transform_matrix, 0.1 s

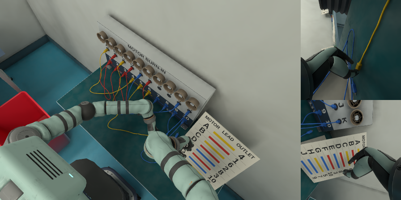R 464 -218 302, -2 -57 -82, 100 -3 0, 12, tips 13 22 104, 13 57 105, 6 36 62. L 515 -49 28, 33 -47 -82, 82 57 0, 12, tips 13 -22 104, 13 -57 105, 5 -37 62. Base. Camera 226 -191 1075, 36 27 -89, 66 -75 4
right matrix: 0.030 0.999 -0.016 0.464 0.820 -0.034 -0.571 -0.218 -0.572 0.005 -0.821 0.302; gripper: 0.012; thumb: 0.013 0.022 0.104; index: 0.013 0.057 0.105; middle: 0.006 0.036 0.062
left matrix: -0.470 0.820 0.325 0.515 0.674 0.572 -0.468 -0.049 -0.570 -0.001 -0.822 0.028; gripper: 0.012; thumb: 0.013 -0.022 0.104; index: 0.013 -0.057 0.105; middle: 0.005 -0.037 0.062
base: 0.000 0.000 0.000

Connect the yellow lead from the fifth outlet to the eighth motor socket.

right matrix: 0.030 0.999 -0.016 0.464 0.819 -0.034 -0.573 -0.218 -0.573 0.004 -0.820 0.302; thumb: 0.012 0.022 0.104; middle: 0.006 0.037 0.062
left matrix: -0.471 0.820 0.326 0.515 0.674 0.573 -0.467 -0.050 -0.570 0.000 -0.822 0.026; gripper: 0.011; index: 0.013 -0.056 0.105; middle: 0.005 -0.036 0.062
